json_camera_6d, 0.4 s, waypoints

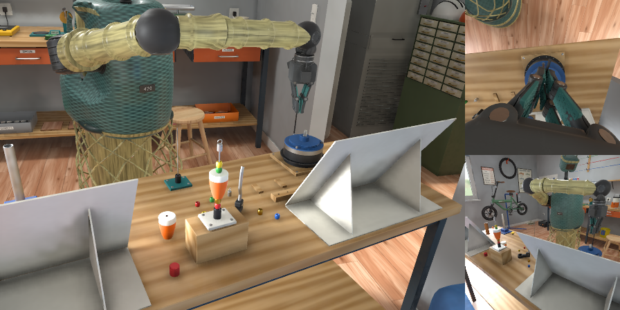R 222 -164 1327, -4 90 44, 100 0 9, 3. Camera 613, 5 -90 -44
{"arm": {"position": [0.222, -0.164, 1.327], "rotation": [-0.085, -0.437, 0.895, 0.996, 0.000, 0.095], "gripper": 0.003}}

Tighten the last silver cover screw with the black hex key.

{"arm": {"position": [0.221, -0.163, 1.329], "rotation": [-0.085, -0.437, 0.895, 0.996, 0.000, 0.095], "gripper": 0.000}}
